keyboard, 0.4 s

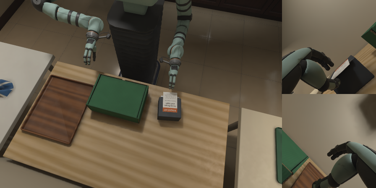R -281 728 506, -12 75 -66, -13 -67 -73, 66, tips 13 0 105, 18 79 105, 3 79 105. L 149 810 392, -8 67 -74, 6 75 66, 30, tips 13 -18 104, 20 -61 105, 6 -61 105. Base. Camera 903, -2 92 39, 100 2 0

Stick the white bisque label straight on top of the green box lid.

R> a3 L> f5 k1 q1
